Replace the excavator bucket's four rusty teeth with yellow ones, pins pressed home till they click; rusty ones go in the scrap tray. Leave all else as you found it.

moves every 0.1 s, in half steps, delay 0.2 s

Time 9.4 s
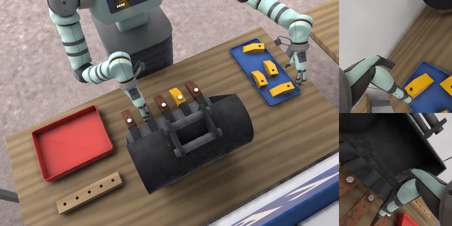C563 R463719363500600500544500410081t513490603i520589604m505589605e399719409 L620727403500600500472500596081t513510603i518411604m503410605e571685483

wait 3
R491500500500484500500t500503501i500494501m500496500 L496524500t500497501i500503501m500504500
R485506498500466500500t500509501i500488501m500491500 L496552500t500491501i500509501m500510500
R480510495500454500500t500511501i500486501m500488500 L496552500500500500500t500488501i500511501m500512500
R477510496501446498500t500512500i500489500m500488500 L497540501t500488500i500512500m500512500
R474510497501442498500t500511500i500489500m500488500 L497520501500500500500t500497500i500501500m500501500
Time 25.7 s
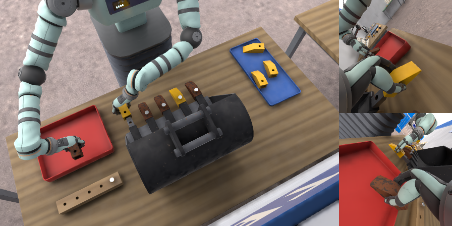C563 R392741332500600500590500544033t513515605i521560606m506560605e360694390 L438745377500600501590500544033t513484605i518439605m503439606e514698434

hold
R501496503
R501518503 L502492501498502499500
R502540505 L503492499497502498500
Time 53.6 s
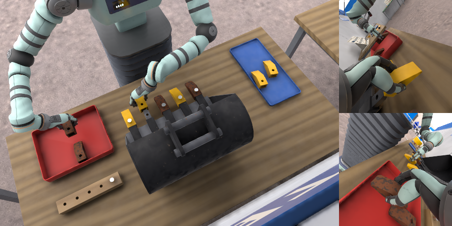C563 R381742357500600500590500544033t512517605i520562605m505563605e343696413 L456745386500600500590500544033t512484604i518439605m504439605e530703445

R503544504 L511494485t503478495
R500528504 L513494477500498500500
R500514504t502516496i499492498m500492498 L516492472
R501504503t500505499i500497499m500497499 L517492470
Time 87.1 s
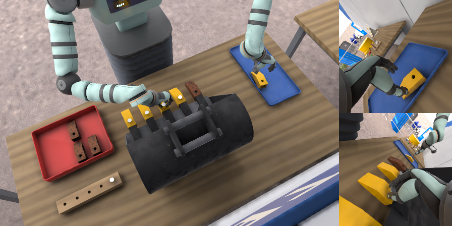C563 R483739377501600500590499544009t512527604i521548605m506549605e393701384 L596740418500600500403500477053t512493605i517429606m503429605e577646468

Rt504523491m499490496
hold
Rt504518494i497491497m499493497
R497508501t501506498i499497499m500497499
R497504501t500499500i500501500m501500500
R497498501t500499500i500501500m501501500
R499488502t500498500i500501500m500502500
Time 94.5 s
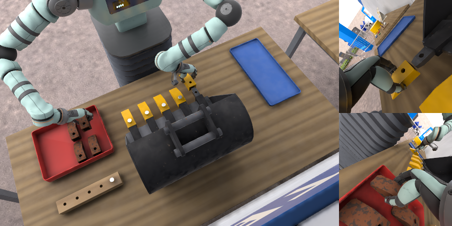C563 R395748364500600500590499544033t513516604i520561606m506561605e336682407 L510744412499600500410500457033t513484605i517439605m503439606e545662428

R503522504 L512494475
R500510504t501513498i499493499m499494499 L517494470
Rt500502500i500499500m500499500 L517494470
Rt500499500i500501500m500501500 L516494472
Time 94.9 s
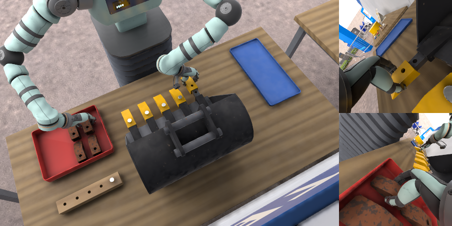C563 R395756364501600500590499544033t513515604i520561606m506561605e338687408 L513743406499600500409500457033t513484605i517439605m503439606e545661427

R501496503t500499500i500502500m500502500 L513494477
R501488503t500499500i500502500m500502500 L509494484e501504503
R501466503t500498500i500503500m500503500 L505494491e501506503
R501444503t500494500i500507500m500507500 L505494496
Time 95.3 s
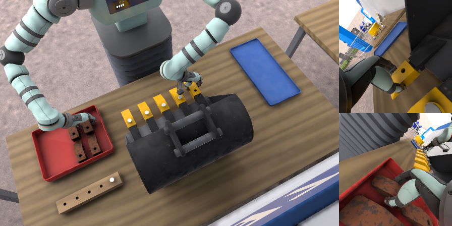C563 R396755364500600500590500544038t513513605i520563606m505563605e338686408 L516744401499600501409500458033t513484605i517439605m503439606e544661427

R500430504t500495500m500505500
R501426503t500497500
R502442501m500501500
R502462501t500501500
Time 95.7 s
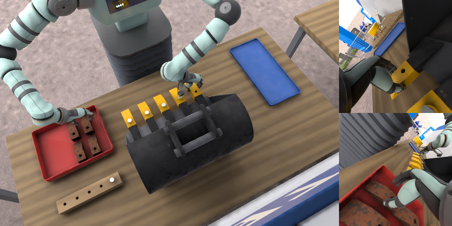C563 R395741364500600499590500544049t513508605i520570606m506569605e334677407 L516744400499600500409500457033t512484605i517439605m503439606e544661427

R501480503
hold
hold
L501494503t503479495
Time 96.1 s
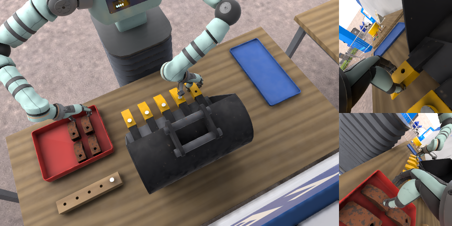C563 R395736364500600500590500544048t513509605i520570606m506569605e333673406 L516744400499600500410500457033t512484605i517439605m503439606e544661427

hold
hold
hold
L501494503
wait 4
R518496471500516500500t500504500i500496500m500495500 L501498503t501488498i500507499m501505499
R537496438500534500500 L501496503t500499500i500501500m500501500
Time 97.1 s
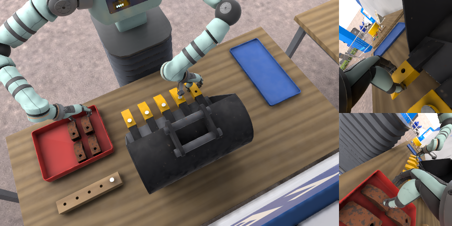C563 R395736364500600500590500544048t513509605i520570606m506569605e333673406 L516744400499600500409500458033t513484605i517439605m503439606e544661427

R549498413500546500500t500505500i500495500m500495500 L502490501t500501500i500499500m500499500
R559498395499554502500t499504500i500494500m500496500 L502484501t500501500i500499500m500498500
R565496389497556501500t499501500i500498500m500499500 L499466506t500501500i500498500m500498500
R566494388496558500500t500505499i499496499m500497499 L502450517499498502500t500502500i500498500m500497500
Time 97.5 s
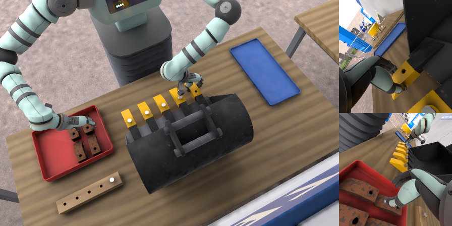C563 R406737345500600501599500513037t513514605i520564606m506563605e342679397 L516742400499600500409500458037t513487605i517437606m503437606e545660427

R565494389496560500500t500502500i500499500m500499500 L517444535500490500500t500507500i500492500m500493500
R564494391497560501500t500504499i500497499m500497499 L537448548500482500500i500492500m500492500
R564500391497558501500t500500501i501500500m500500501 L562460565502472501500m500494499
R561508399496554500500t500499500i500501500m500501500 L585474578503462499500e578488574
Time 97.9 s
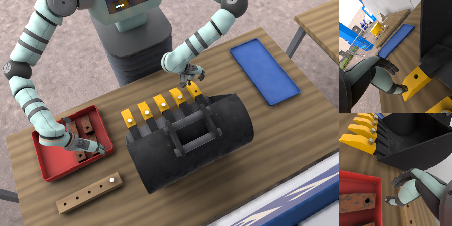C563 R420737320500600502595501469032t513517604i520561605m506561605e357683385 L520731406499600499413499451049t513492605i517431606m503431606e552652431

R550520420496544500500t500499500i500501500 L595482584503458499500
R533528445495532502500 L596482586503458499500
R517528473495518502500 L590482585501460498500
R504522493 L580484577501462498500
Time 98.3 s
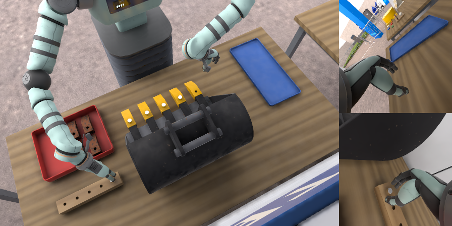C563 R431742302500600501580501440033t513517604i520561605m506562605e375685377 L540726424499600499431499428053t513493605i517429606m503428605e569648451

R498510499497502501500 L560486557503472499500
L538490538503482499500
L520494518
L506498506501496498500t500499500
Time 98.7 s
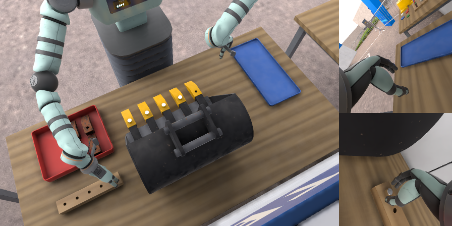C563 R431745301500600500578500437033t513517604i520561605m506562605e378687376 L553724436499600500448499415053t513494605i517429606m503428605e577644467

hold
hold
hold
R500496504
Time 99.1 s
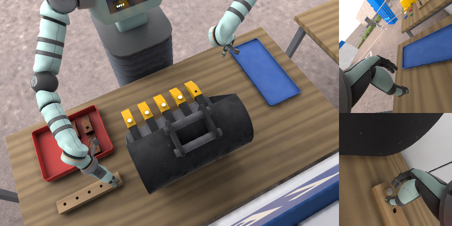C563 R431745300500600500578500437033t513517604i520561605m506562605e378687376 L554724437500600500449500414052t513493605i517429606m503428605e577644468

R500500504t500505500i500496500m500496500
R499506502
R499510502t500505500i500496500m500495500
R499512502t500504500i500496500m500495500
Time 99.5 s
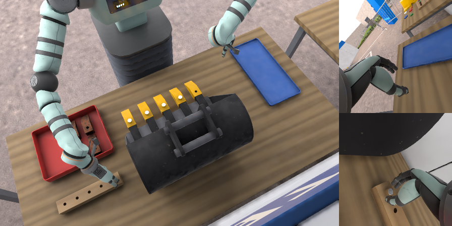C563 R431746301500600500578500437026t513520604i520559605m506559605e378687377 L554724437500600500449500414052t513493605i517429606m503428605e577644468

R499508502t500504500i500496500m500496500
R501502503t500504500i500496500m500495500
Rt500504500i500496500m500495500
Rt500504500i500496500m500495500
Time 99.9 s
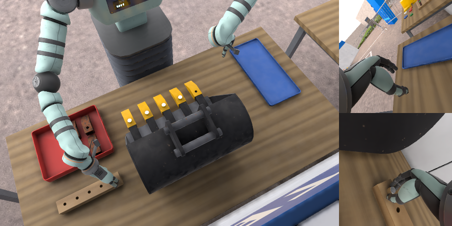C563 R431749301500600500578500437017t513525604i520554605m506554605e379688377 L554724437500600500449500414052t513493605i517429606m503428605e577644468

Rt499500500i500496500m499500500
Rt500501500i500499500m500499500
Rt500506498i499498499m500497498
Rt501511497i499497499m500495498
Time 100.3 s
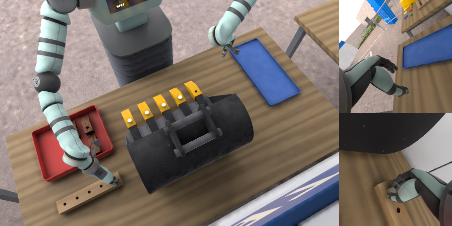C563 R431749301500600500578500437014t513525605i521551605m505552605e379688377 L554724437500600500449500414052t513493605i517429606m503428605e577644468

R499496502
R499494502i499496499
R499484502m500495498
R499472502
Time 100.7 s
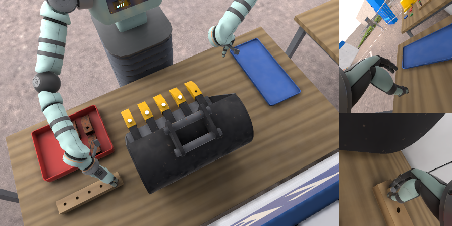C563 R431749300500600500578500437011t513528604i520551605m505551605e379688377 L554724437500600500449500414052t513493605i517429606m503428605e577644468

R501460503
R500450504
R498446508
R497446514501498498500t501511497i499495498m499494498
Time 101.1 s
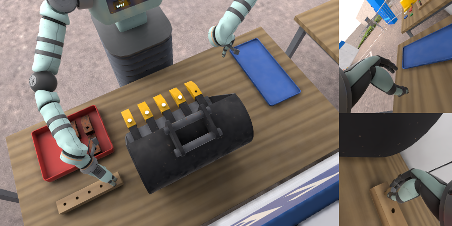C563 R431741301500600499578500437011t513528604i520551605m506551605e376685376 L554724437500600500449500414052t513493605i517429606m503428605e577644468

R491452536501492498500t501512496i499494498
R485460567500486500500t501513496m500493498
R479468594500480500500i499494498
R473474613503476499500
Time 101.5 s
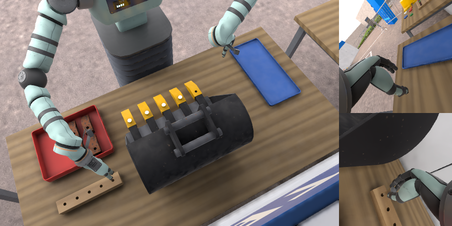C563 R429731309500600499581500442011t513528604i520551605m505551605e365682379 L554724437500600500449500414052t513493605i517429606m503428605e577644468

R472476624503474499500
R474476623503472499500
R494480616503472499500
R524486601503472499500
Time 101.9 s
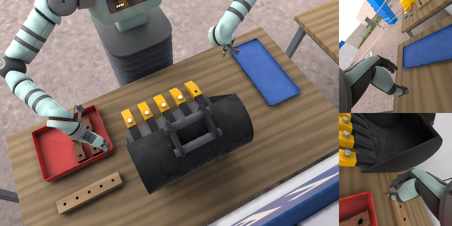C563 R423726334500600499591499458011t513528604i520551605m506551606e346676390 L554724437500600500449500414052t513493605i517429606m503428605e577644468

R558490585504472500500
R590494569503472499500
R609496559501474498500
R614496558502474501500
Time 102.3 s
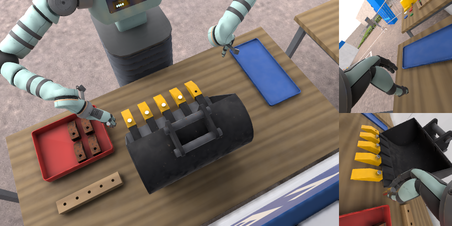C563 R435724353500600499598500478011t513528604i520551605m506551606e347676390 L554724437500600500449500414052t513493605i517429606m503428605e577644468

R615496560502472501500e591546457
R615496560501472498500e598544465
R614494558499474497500e603534468
R613494557499474497500e607524473
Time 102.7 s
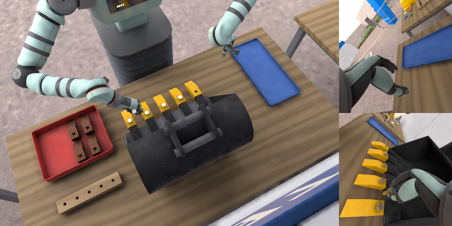C563 R461724366499600500600501499011t513528604i520551605m506551606e367686380 L554724437500600500449500414052t513493605i517429606m503428605e577644468

R612496558501474498500e613520479
R613496557500474500500e618514486
R614496558500474500500
R614496558501474498500
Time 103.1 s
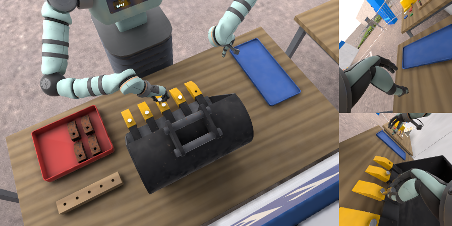C563 R486724379499600500598501519011t513528604i520551605m506551606e392690376 L554724437500600500449500414052t513493605i517429606m503428605e577644468

R609498555499476497500
R601498552499476497500
R583502544499480497500
R557508530499488497500t501512496m499493496
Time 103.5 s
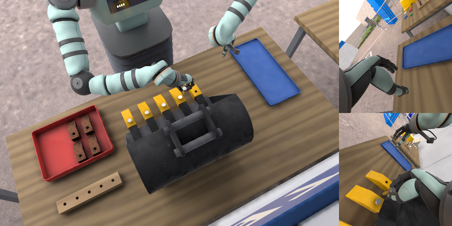C563 R511724391499600500592501538011t513528604i520551605m506551606e418689378 L554724437500600500449500414052t513493605i517429606m503428605e577644468

R531514515499494497500
R509518505
R497516501
R496512500501500498500
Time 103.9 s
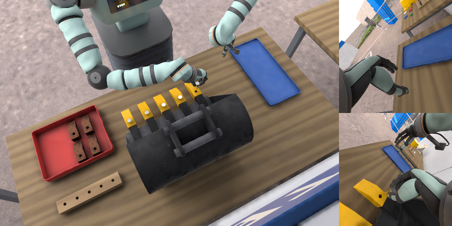C563 R520728395499600499590501544011t513528604i520551605m505550605e427689382 L554724437500600500449500414052t513493605i517429606m503428605e577644468

R497506501
hold
hold
hold
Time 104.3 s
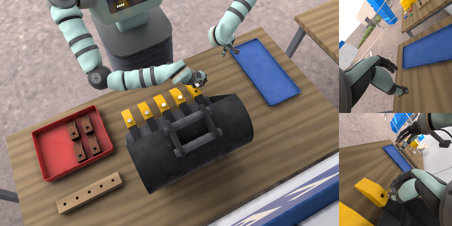C563 R520730395500600500590500544011t513528604i520551605m505550605e427690382 L554724437500600500449500414052t513493605i517429606m503428605e577644468

hold
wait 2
R494496499
hold
hold
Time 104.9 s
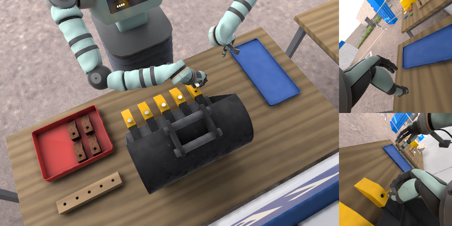C563 R519730395500600500590500544011t513528604i520551605m505550605e427690382 L554724437500600500449500414052t513493605i517429606m503428605e577644468

hold
R497498501
R496500500
R496504500
R497506501
R497506501
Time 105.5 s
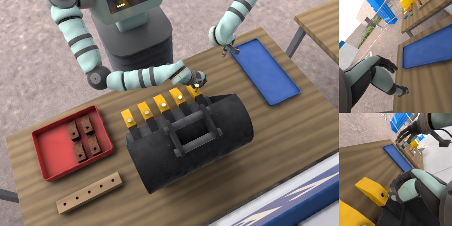C563 R519730395500600500590500544011t513528604i520551605m505550605e426691382 L554724437500600500449500414052t513493605i517429606m503428605e577644468

R497504501
R497502501
hold
hold
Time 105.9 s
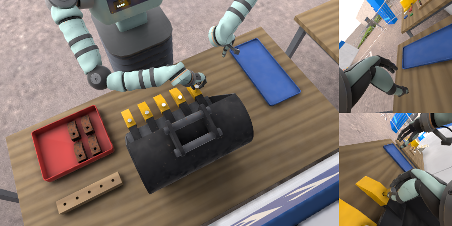C563 R519732395500600500590500544011t513528604i520551605m505550605e426691383 L554724437500600500449500414052t513493605i517429606m503428605e577644468

R497504501
R497510501t501518493i499492497m500491496
R497514501t501521491i498490496m500490495
R497520501t501521491m499489495
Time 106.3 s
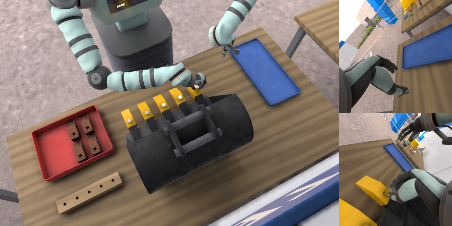C563 R519733395500600500590500544010t513528604i520551605m505550605e426692383 L554724437500600500449500414052t513493605i517429606m503428605e577644468

R497522501
R497522501
R497524501
R497522501
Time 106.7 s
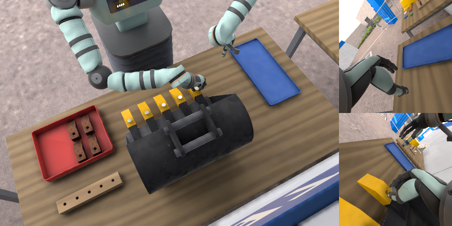C563 R519737395500600500590500544009t513528604i520550605m504550605e426693385 L554724437500600500449500414052t513493605i517429606m503428605e577644468

hold
hold
hold
Rt501511497i499495499m501495498
